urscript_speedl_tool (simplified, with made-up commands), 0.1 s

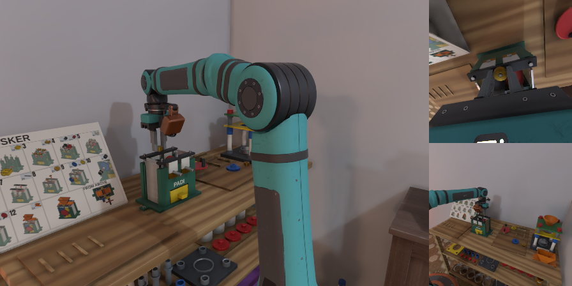R -194 282 1004, 0 100 0, 67 0 74, 27. Base. Camera 464, 0 26 97, 100 0 0

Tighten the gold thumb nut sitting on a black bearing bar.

speedl(in_tool([0.000, 0.000, 0.000, 0.00, 0.00, 0.00]), a=5)
rq_move(170)
set_base([0.000, 0.000, 0.00])
